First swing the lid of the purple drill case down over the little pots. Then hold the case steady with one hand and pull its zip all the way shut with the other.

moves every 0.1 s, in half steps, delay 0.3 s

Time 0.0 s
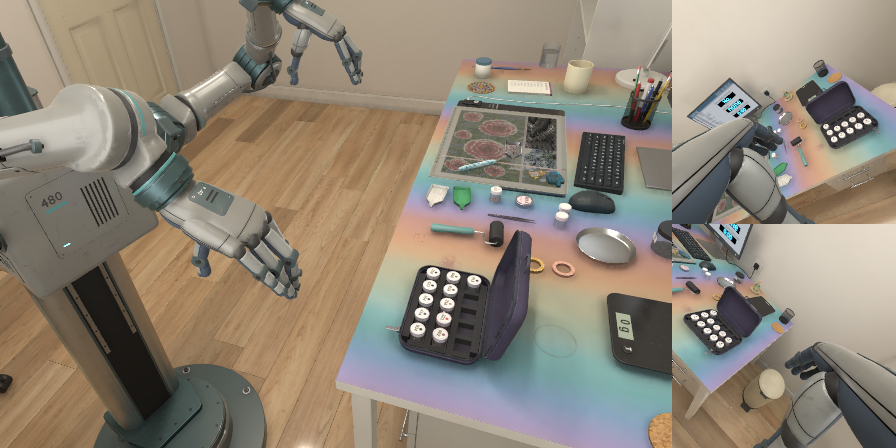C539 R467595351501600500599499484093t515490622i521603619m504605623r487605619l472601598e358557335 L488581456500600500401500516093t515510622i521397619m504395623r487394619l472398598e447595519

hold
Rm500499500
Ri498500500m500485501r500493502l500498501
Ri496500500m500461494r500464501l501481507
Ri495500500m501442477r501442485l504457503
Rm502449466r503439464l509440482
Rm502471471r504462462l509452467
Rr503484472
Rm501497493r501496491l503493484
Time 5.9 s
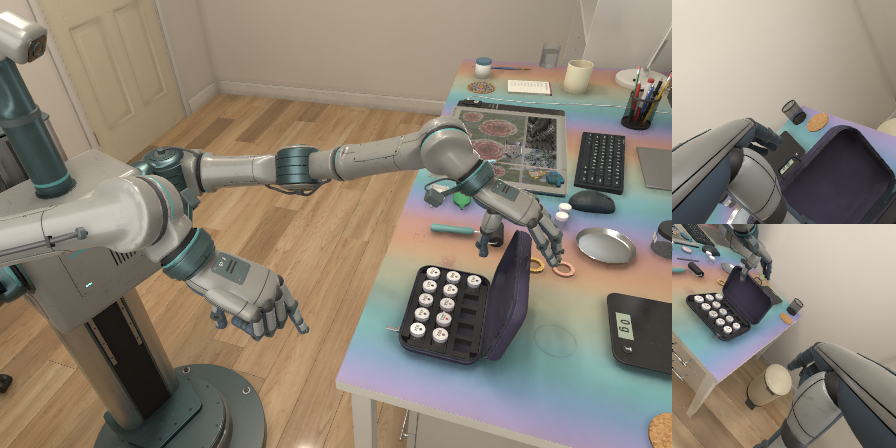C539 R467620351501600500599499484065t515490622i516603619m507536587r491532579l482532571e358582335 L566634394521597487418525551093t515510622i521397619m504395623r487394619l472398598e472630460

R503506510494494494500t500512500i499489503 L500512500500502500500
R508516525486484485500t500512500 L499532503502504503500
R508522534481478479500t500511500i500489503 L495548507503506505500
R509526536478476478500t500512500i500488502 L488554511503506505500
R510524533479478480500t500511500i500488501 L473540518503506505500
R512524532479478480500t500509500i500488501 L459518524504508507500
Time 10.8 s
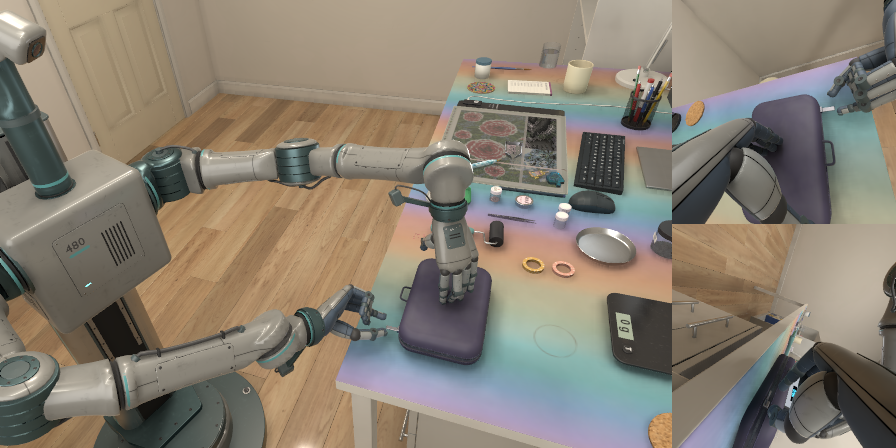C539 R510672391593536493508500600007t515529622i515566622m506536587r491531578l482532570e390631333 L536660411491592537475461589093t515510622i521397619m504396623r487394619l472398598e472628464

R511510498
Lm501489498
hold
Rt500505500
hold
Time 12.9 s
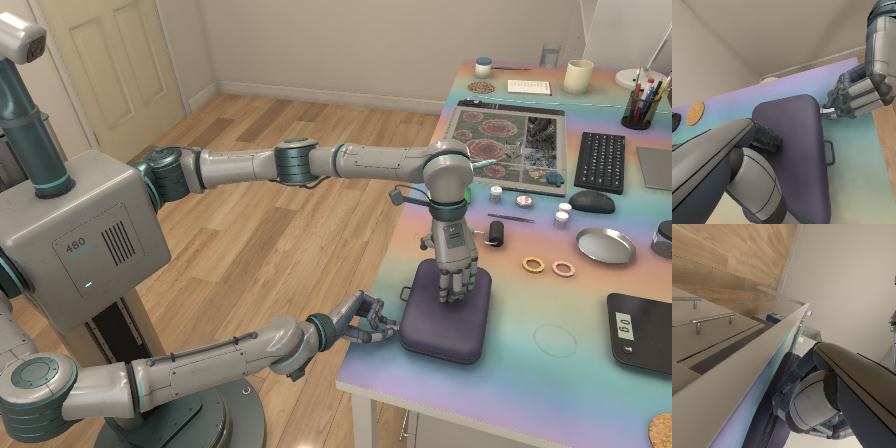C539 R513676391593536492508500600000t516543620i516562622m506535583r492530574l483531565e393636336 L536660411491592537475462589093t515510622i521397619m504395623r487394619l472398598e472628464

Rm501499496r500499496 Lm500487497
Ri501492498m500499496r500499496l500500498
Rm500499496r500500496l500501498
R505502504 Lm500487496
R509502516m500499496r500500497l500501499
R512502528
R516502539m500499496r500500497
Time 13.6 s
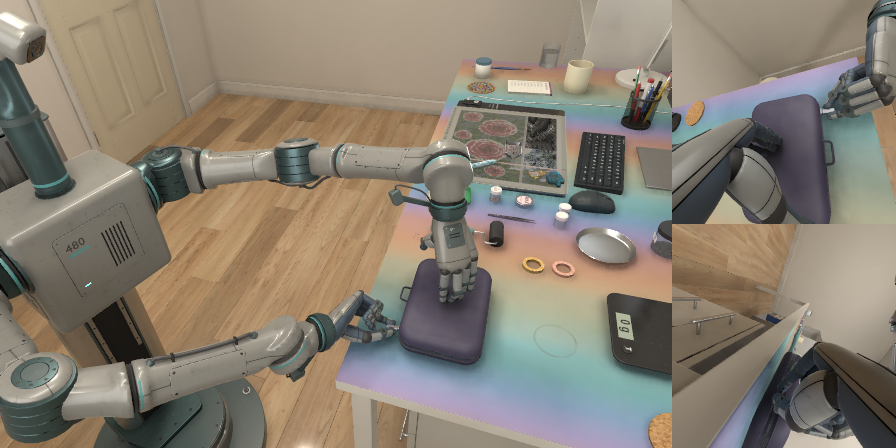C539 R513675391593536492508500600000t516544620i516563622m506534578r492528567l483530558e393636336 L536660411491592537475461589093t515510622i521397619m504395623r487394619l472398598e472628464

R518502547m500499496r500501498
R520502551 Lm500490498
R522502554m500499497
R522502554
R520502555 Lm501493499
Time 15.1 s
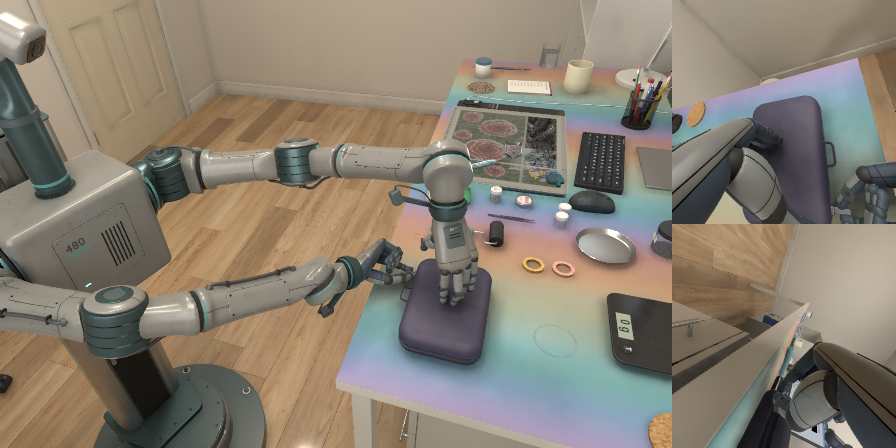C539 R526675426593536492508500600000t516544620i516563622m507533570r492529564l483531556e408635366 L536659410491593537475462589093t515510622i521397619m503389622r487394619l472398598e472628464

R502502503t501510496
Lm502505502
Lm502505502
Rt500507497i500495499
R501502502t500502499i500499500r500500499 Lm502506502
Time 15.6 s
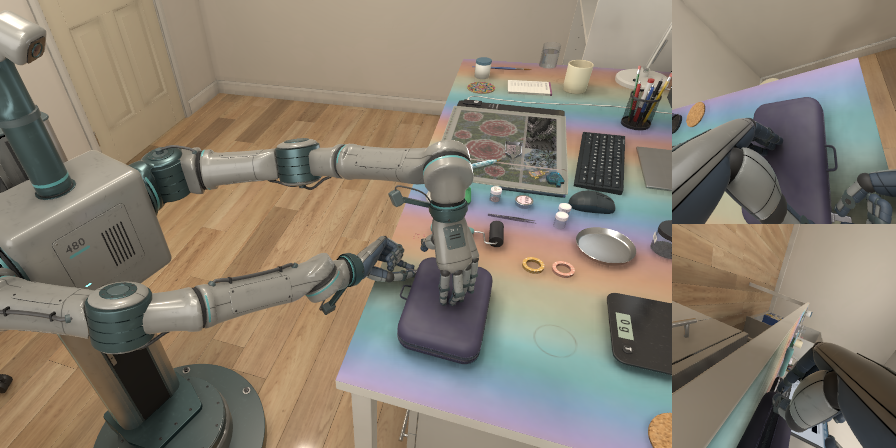C539 R527675428593536492509500600000t516543620i516562622m507533570r492529564l483531556e408636369 L536660410491593537475462589093t515510622i521397619m504392622r487394619l472398598e472628464

R498502501t500498500i500501500r500500501 L499512505
R496500500t500499500r499500500 L499502505m502506502
R491498501r500500499 L499488505m502506502
R480492502r500500499 L499470503m501504501
R467482503t500488500i500510501m500500503r500500502l500500502 L498452504m499498499
R456472500t499470502i499527500r500500503l500499505 L497444506m498496499
R450464501t499471502i499523500m500502510r499502509l499500507 L497438511
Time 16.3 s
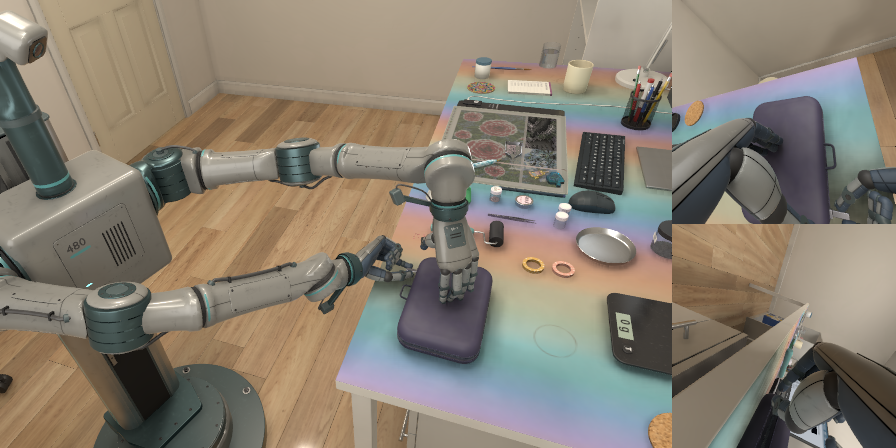C539 R526675428593536492508500600000t516541620i516564622m507532570r492529565l483531557e408634367 L536659411490592538475460588093t515510622i521397619m506398624r487394619l472398598e472627463

R447454501i499511500l500501510e479432468 L496436516m499498499
R447446501i500499500m500503509r499501506 L493436520
R455440498m500502508r500501504l500502504 L494442522
R464442498r500501503l500501502 L495450524
R477450497l500501502 L496460521
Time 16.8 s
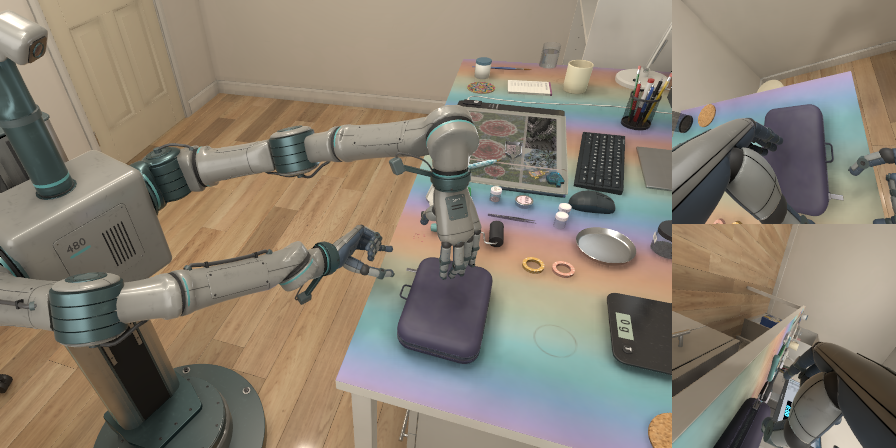C539 R514667428593536492509500600032t515513622i515587622m507534579r492530573l482531564e404619359 L536643414490592539476460588093t515510622i521397619m504395623r487394619l472398598e470618460

R486462499l500500503 L496472516
R493480500l500500502 L498486508
hold
Rl500500501
hold
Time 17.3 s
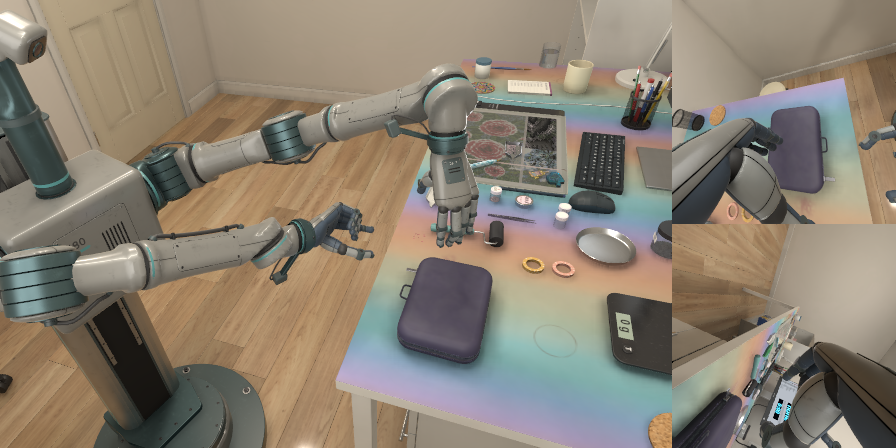C539 R505652428593536492509500600034t515510622i515584623m507536586r491531578l482532569e398603356 L534631419490592539475460588093t515510622i521397619m504395623r487394619l472398598e468611461

hold
hold
R498500501
hold
hold
hold
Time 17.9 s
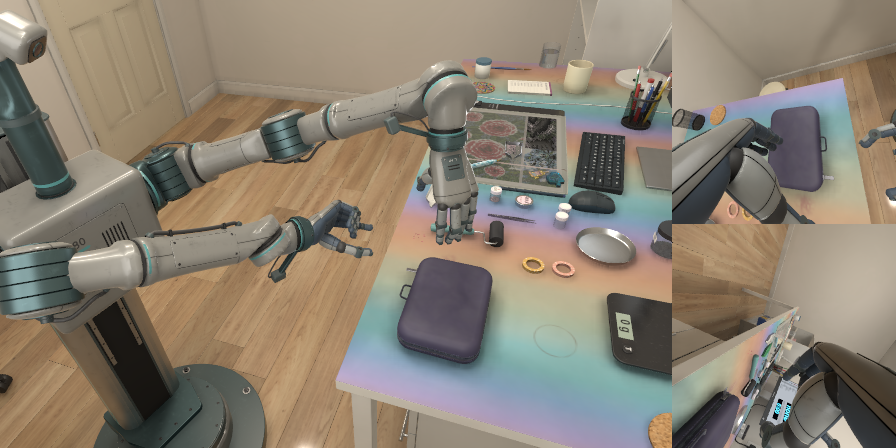C539 R505652428593536492508500600034t515510622i515584623m507536586r491532578l482532570e397602356 L534630420489591539475460588093t515510622i521397619m504395623r487394619l472398598e468611460

hold
hold
hold
hold
hold
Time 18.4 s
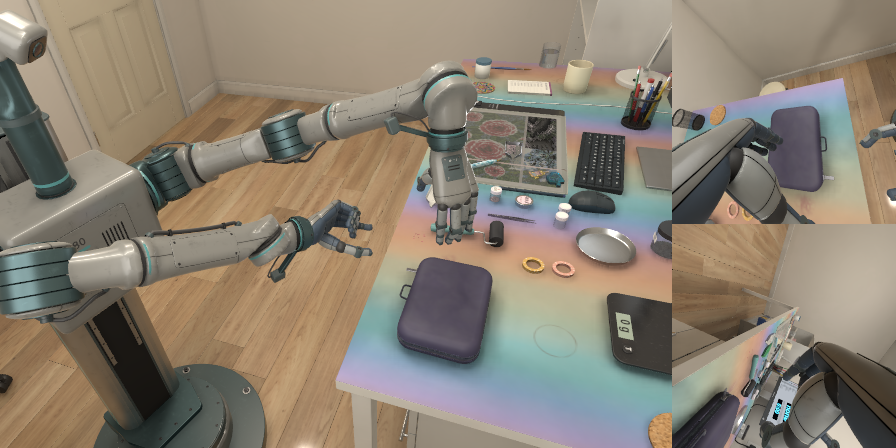C539 R505652428593536492508500600034t515510622i515584623m507536586r491532578l482532570e397602356 L534630420489591539475459588093t515510622i521397619m504395623r487394619l472398598e468611460

hold
hold
hold
hold
hold
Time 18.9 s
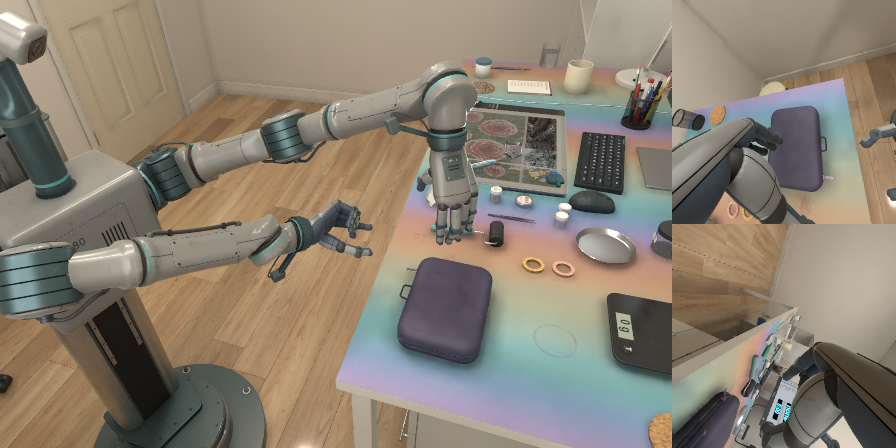C539 R505652428593536492508500600034t515510622i515584623m507536586r491532578l482532570e397602356 L534630420489591539475459588093t515510622i521397619m504395623r487394619l472398598e468611460

done
